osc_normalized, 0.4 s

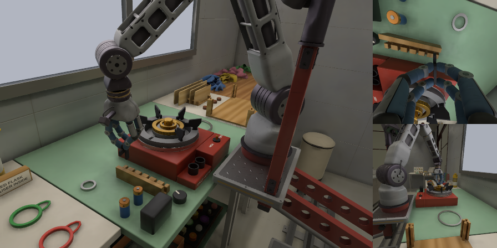R 641 329 118, 5 -17 -98, 96 27 1, 0, tips 19 -7 146, 18 9 146, -18 8 146, -18 -8 146. Base. Camera 182 788 486, 44 -79 -43, -85 -52 6

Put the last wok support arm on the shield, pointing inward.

[-0.007, -0.014, 0.153, 0.004, -0.005, 0.776, 1.00, 0.000, 0.000, 0.000, 0.000, 0.000, 0.000, 0.000, 0.000, 0.000, 0.000, 0.000, 0.000, 0.000, 0.000, 0.000]
